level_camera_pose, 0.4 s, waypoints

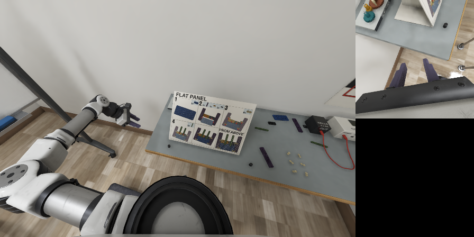R -236 577 463, 55 82 16, 27 1 -96, 42. Base. Camera 686, 0 76 65, 100 0 0
R441644366555582516527501404042 B500500500

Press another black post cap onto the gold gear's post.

R474653343550580533554501416042
